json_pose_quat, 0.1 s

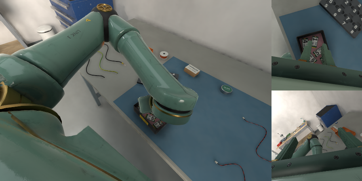R 432 43 456, 34 94 -7, 86 -34 -39, 110. L 380 133 84, 36 38 -85, 74 -67 1, 26. Camera 164 44 456, 49 36 -79, 59 -81 0
{"right": {"position": [0.432, 0.043, 0.456], "rotation": [0.495, -0.670, -0.293, -0.469], "gripper": 0.110}, "left": {"position": [0.380, 0.133, 0.084], "rotation": [0.106, -0.878, -0.393, -0.253], "gripper": 0.026}}

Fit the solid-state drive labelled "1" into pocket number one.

{"left": {"position": [0.378, 0.132, 0.083], "rotation": [0.118, -0.873, -0.397, -0.258]}}
